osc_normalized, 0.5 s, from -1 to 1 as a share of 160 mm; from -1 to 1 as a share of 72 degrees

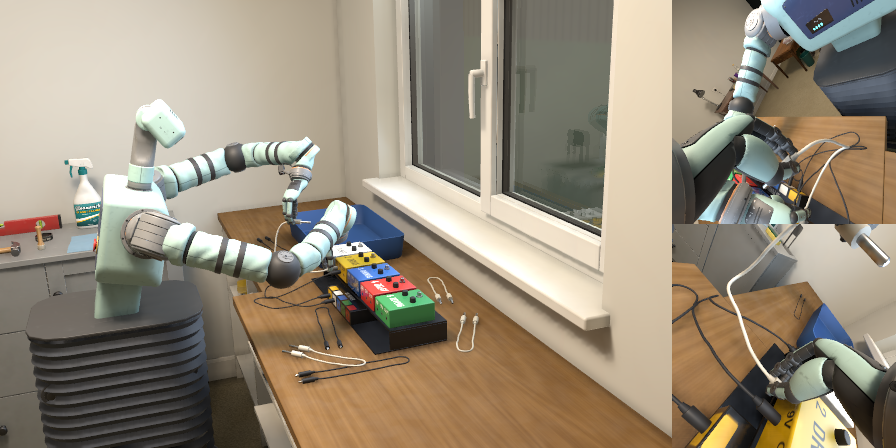R 579 -28 85, 4 1 -100, -4 100 0, 6, tips 15 29 106, 23 46 106, 6 49 107. L 490 18 227, 0 0 -100, 58 82 -1, 7, tips 13 -28 104, 21 -45 105, 6 -49 105. Base. Camera 52 -1932 804, 27 92 -29, 95 -29 -5

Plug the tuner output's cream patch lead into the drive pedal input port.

[0.017, 0.000, -0.002, 0.000, 0.000, 0.000, 1.00, 0.008, 0.014, -0.012, -0.003, -0.009, -0.004, -0.002, -0.008, -0.009, 0.000, 0.000, 0.000, 0.000, 0.000, 0.000, 1.00, 0.000, 0.000, 0.000, 0.000, 0.000, 0.000, 0.000, 0.000, 0.000, 0.000, 0.000, 0.000]
